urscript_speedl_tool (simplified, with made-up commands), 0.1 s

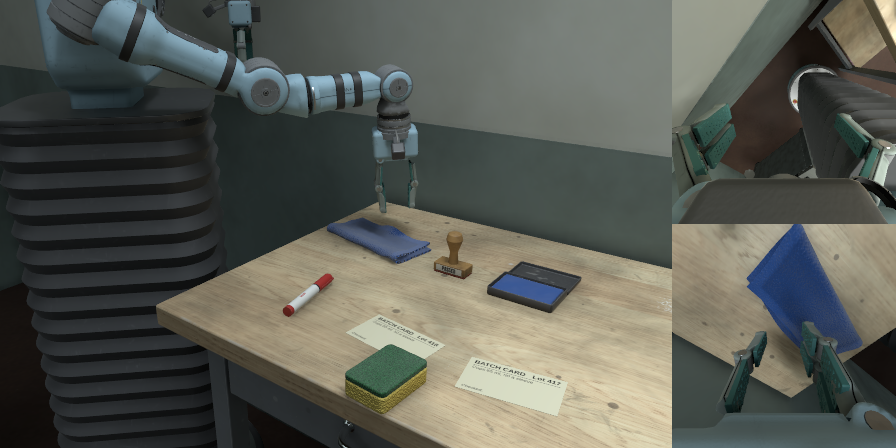R 116 397 1150, 6 99 8, -100 6 1, 44. L -225 175 1508, 0 100 0, 11 0 -99, 120. Camera 482, 0 36 93, 100 1 0

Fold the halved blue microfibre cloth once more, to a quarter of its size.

right: speedl(in_tool([0.032, -0.019, -0.025, 0.03, -0.02, 1.69]), a=5)
right: rq_move(161)
left: speedl(in_tool([0.000, 0.000, 0.000, 0.00, 0.00, 0.00]), a=5)
left: rq_move(0)
